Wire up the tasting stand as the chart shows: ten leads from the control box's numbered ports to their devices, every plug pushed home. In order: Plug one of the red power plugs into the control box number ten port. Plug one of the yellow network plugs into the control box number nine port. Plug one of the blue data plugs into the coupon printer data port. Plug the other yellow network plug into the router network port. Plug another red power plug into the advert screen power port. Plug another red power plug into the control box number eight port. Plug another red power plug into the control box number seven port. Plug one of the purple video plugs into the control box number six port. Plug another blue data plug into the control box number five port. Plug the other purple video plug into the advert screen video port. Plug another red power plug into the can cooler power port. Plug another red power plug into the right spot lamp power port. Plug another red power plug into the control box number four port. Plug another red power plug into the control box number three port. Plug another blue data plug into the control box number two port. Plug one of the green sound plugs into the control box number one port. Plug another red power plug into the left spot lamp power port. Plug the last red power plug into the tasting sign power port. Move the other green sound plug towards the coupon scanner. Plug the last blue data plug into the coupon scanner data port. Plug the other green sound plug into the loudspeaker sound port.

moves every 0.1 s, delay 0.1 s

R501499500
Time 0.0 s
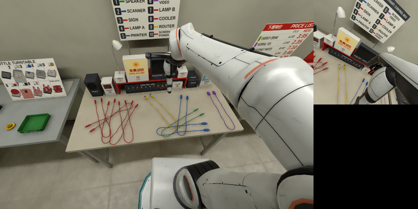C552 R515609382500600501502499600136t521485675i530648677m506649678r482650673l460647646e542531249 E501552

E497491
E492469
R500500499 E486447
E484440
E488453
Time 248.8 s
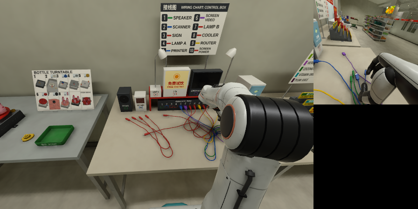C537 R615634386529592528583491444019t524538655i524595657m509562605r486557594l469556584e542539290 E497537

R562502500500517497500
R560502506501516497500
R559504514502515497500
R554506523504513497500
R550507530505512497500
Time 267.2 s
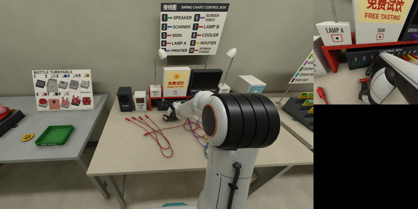C537 R516653425455586525547499588013t524542655i524591657m509562605r486557594l470555585e536540296 E497537

R500503499
R501502499
R500499499
hold
hold
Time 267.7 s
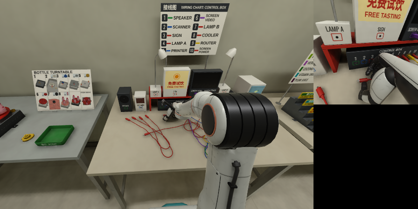C537 R516654425455586525547499588013t525542655i524591656m509562605r486557594l470555585e536540296 E497537

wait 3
Rt500506500i501495500
hold
R501500499i501495500
Ri500495500
Rt499501500i500495500
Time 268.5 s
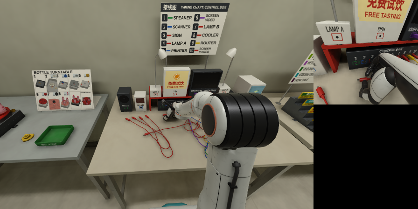C537 R516654425455586525547499588005t525547654i525586657m509562605r486557594l470555585e536540296 E497537

Rt499502500i500495500
Rt499503500i500495500
Rt500504500i501495500
Rt499500500i500499500
Rt500501499i501498498m500500499r500500499l501500499
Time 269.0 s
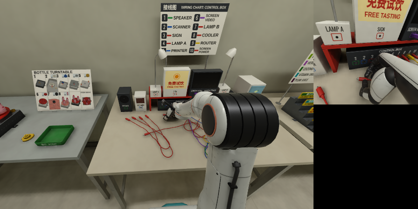C537 R517654425455586525547499588000t525550655i526580657m509561605r486557594l470555585e536540296 E497537

Rt500504498i501496497m500500496r500500496l501500496
Rt500506497i501493496m500499495
Rm500500495r500500496l501501496
Rt500506498i501495498m500500495r500500496l501501496
Rt499504499i500498500m500500495r500500496
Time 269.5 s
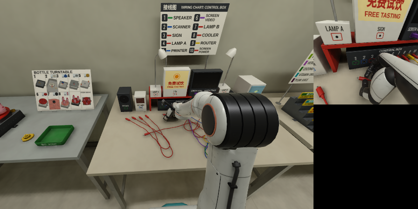C537 R517654425455586525547499588000t525550654i526578655m509561600r486557589l470556580e536540296 E497537

Rt499503499i500499500m500500496r500501496l500501497
Ri500497499m500500496r500501496l500501497
Rt500504498m500501496r500501496l500501497
Rt500505498i501495498m500501496r499501497l500501497
Rt500506498m500501497r499501497
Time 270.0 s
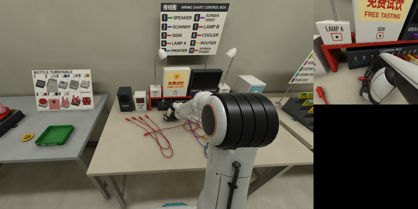C537 R516654425455586525547499588000t525550654i526579656m509562592r486558583l470558575e536540296 E497537

Rt500507497i501494497m500502498r499502498l500501498
Rr500502498
Rt500508497i501493497m500501499
Rr500502499
hold
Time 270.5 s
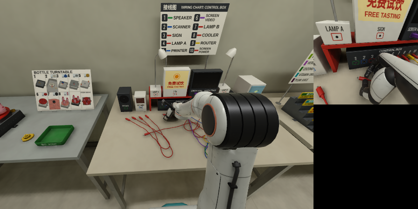C537 R517654425455586525547499588000t525551654i526578656m509564589r486560580l469559572e536540296 E497537

R500499500
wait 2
R501490495502501500500
R503480489503502500500
R508473482504505500500t500507497i501494498
R513475477503507499500i501494497
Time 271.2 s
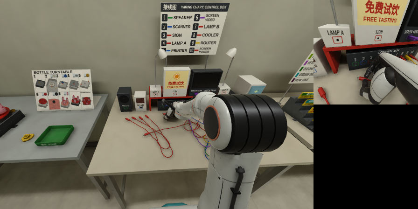C537 R517650423456585528548497587000t525551654i526578656m509564589r486561580l469559572e536539291 E497537

R514480477502508499500t501508496
R513487478502508500500t501509496i501493497
R513490479501508500500
R518490476501510500500
R524490469501513499500
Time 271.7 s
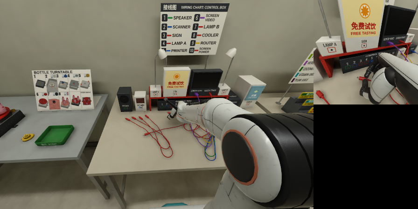C537 R524639412461584538561492579000t525551655i526578657m509564589r486561580l469559572e536535273 E497537

R529490464501515499500
R531491464501515500500
R534494468500516500500
R537494472500517500500
R538495477500517500500
